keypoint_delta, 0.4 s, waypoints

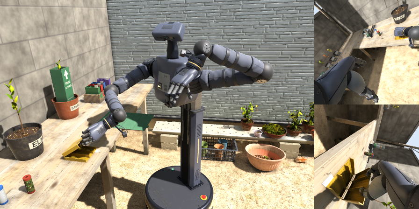R -394 599 975, -86 49 18, -21 0 -98, 23, tips 15 18 124, 15 70 125, 7 43 71, -10 41 63, -21 39 57. L 78 338 847, 0 100 0, 84 0 54, 96, tips 15 12 123, 21 -106 124, 4 -106 125, -13 -107 122, -28 -104 102. Base. Camera 688, -1 39 92, 100 4 0

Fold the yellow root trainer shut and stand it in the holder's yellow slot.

R486555503501504495502504504t500503500i500497500m500500500r500500500l500500500 L499500500
